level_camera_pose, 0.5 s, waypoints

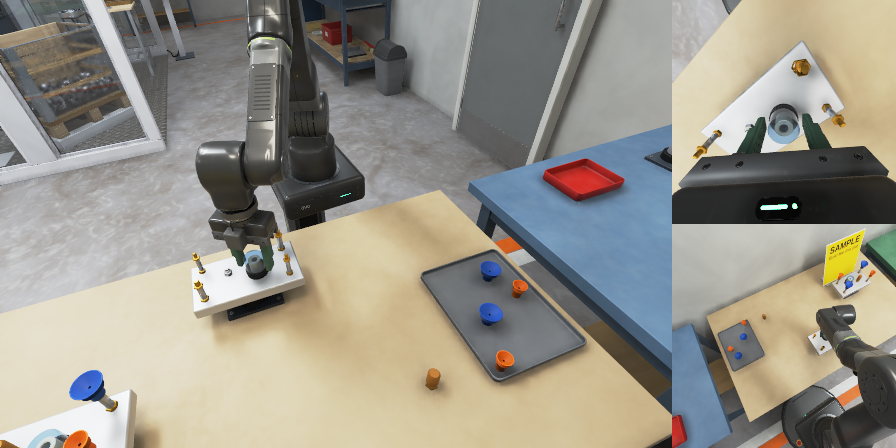R -194 512 479, 0 100 0, 97 0 -24, 52. Base. Camera 1479, -4 66 75, 100 6 0
R451628370500600500597500476052 B500500500

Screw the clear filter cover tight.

R452628370500600500565500576052
